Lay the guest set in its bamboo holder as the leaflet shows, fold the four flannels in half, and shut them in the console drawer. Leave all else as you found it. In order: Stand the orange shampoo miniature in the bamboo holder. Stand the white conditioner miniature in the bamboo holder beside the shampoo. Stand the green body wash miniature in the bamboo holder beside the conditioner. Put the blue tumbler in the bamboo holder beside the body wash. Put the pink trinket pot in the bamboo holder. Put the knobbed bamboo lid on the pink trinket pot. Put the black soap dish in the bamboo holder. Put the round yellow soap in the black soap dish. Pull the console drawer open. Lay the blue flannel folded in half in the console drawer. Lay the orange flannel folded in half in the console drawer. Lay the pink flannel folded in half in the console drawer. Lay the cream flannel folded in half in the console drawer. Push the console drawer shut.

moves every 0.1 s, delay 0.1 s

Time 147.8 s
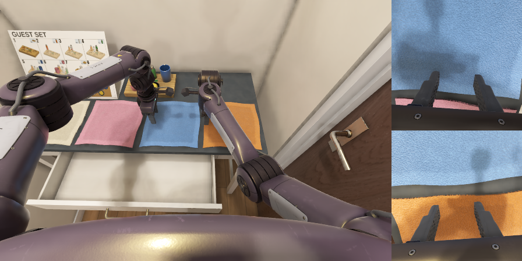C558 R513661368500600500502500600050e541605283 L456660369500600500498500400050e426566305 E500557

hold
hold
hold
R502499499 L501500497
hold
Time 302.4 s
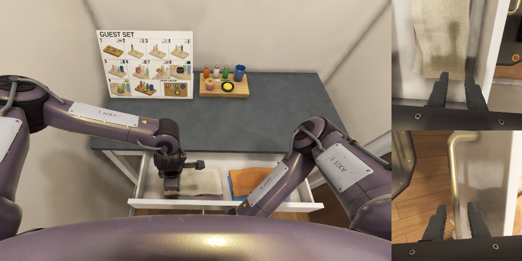C557 R533693273501588548500452588030e572589299 L484667300500600500499500400024e418564304 E500557

hold
hold
hold
R500500499501501500470
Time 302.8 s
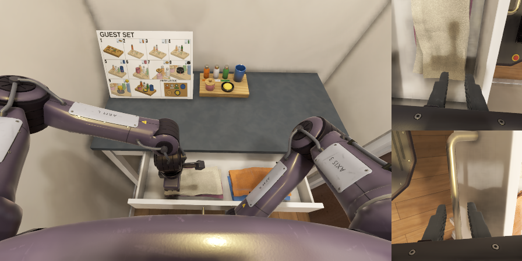C557 R533693273501588548500452588030e571589300 L484667300500600500499500400024e418564304 E500557

hold
R500499499500500500500
hold
hold
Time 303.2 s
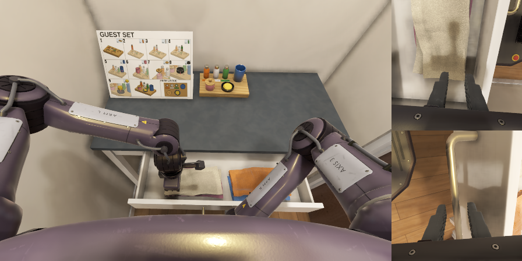C557 R533693273501588548501452588030e572589299 L484667300500600500499500400024e418564304 E500557

hold
hold
hold
R500500499
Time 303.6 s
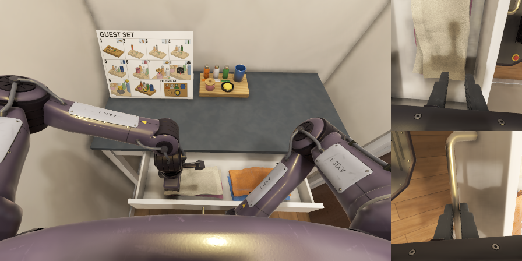C557 R533693273501588548501452588010e572589299 L484667300500600500499500400024e418564304 E500557

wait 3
R500500500
R500500502
R500500505
R500500509
R500500513
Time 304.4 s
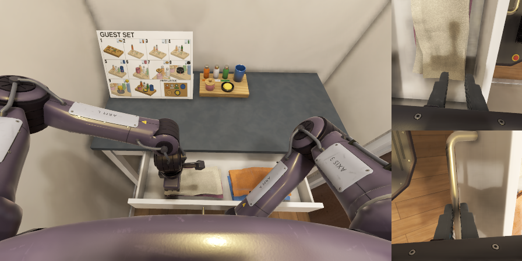C557 R533693274501588547501453588010e572589300 L484667300500600500499500400024e418564304 E500557

R501500519
R501500525
R501500529
R501500530
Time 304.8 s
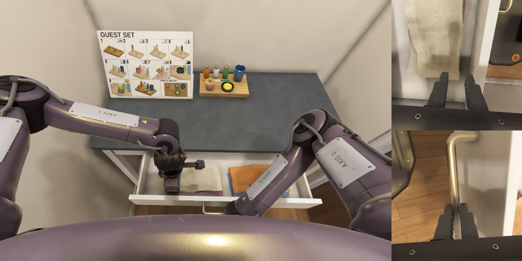C557 R533693278501589546500454589010e571585303 L484667300500600500499500400024e418564305 E500557

R501500530
R501500529
R501500530
R501500531
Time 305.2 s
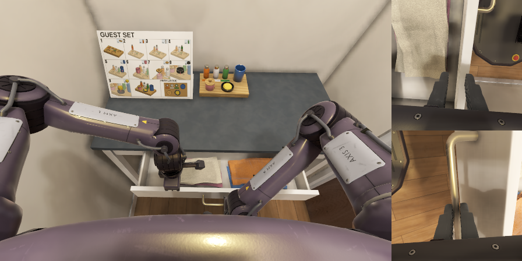C557 R533693286501589546500454589010e573580305 L484667300500600500499500400024e418564305 E500557

R501500531
R501500530
R502500530
R502500530
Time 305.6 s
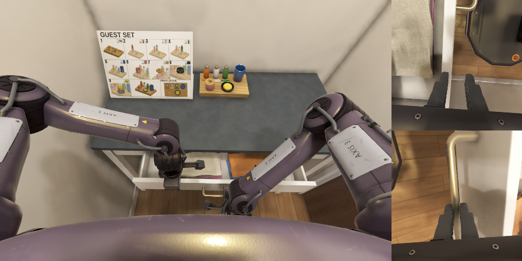C557 R533693295501589546500454589010e574576306 L484667300500600500499500400024e418564305 E500557

R502500530
R502500530
R502500531
R502500531
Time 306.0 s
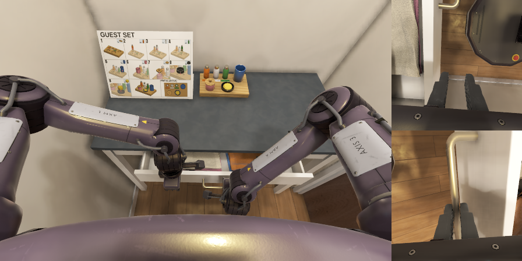C557 R533693304501589546500454589010e575573308 L484667300500600500499500400024e418564305 E500557

R502500531
R502500531
R502500530
R502500530
